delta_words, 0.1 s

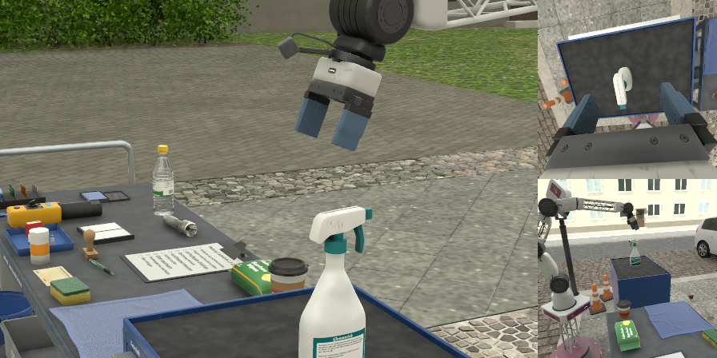R 87 246 1278, -33 93 -17, -46 0 89, 94. Camera 785, 0 24 97, 100 -1 0

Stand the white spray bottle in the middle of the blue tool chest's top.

done
